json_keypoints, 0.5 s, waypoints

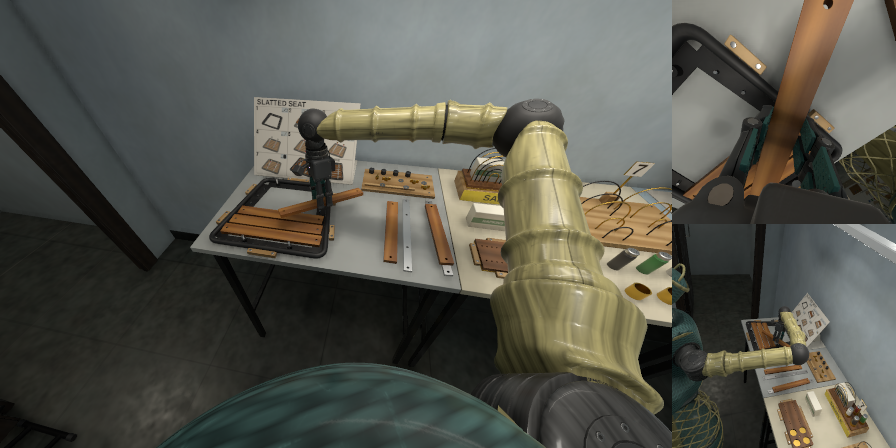R 739 -177 83, -14 -2 -99, -99 -9 14, 38. Base. Head -18 45. Camera 128 -26 593, 67 -22 -71, -31 -95 0
{"arm": {"points": [755.4, -175.1, 201.5, 767.5, -174.4, 78.6, 710.0, -179.5, 86.7]}, "base": [0.0, 0.0, 0.000], "head": [-0.316, 0.785]}

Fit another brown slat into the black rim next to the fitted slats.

{"arm": {"points": [837.7, -85.5, 186.7, 836.6, -84.8, 64.3, 794.8, -62.4, 74.4]}, "base": [0.1, 0.0, 0.000], "head": [-0.314, 0.785]}
